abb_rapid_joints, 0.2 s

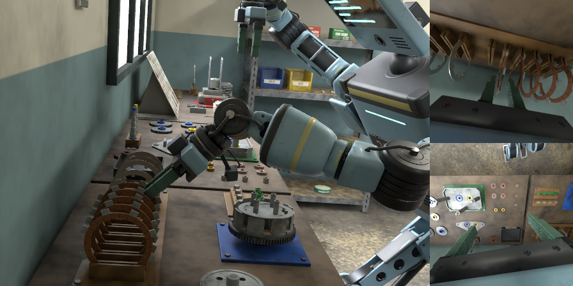R joints 169 49 -97 92 -58 115 -131, 458 -295 361, 0 0 -100, 0 100 0, 110. L joints 113 25 -67 68 53 -62 29, 792 173 114, 69 -15 -71, 22 98 0, 24. Torso joints 281. Base. Camera 946 1064 434, -28 -93 -24, -96 27 8
T_ROB_R: MoveAbsJ [169.4,48.6,-96.6,91.7,-58.2,115.2,-131.4], vmax, fine, tool0;
T_ROB_R: g_MoveTo 110.0;
T_ROB_L: MoveAbsJ [113.2,25.4,-66.9,67.7,52.7,-61.7,28.6], vmax, fine, tool0;
T_ROB_L: g_MoveTo 24.3;
Set_torso [280.9];
Set_base [0.0,0.0,0.0];

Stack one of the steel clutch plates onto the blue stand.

T_ROB_L: MoveAbsJ [113.0,25.6,-66.9,68.0,52.5,-61.6,28.8], vmax, fine, tool0;
T_ROB_L: g_MoveTo 0.3;
Set_base [0.0,0.1,0.0];
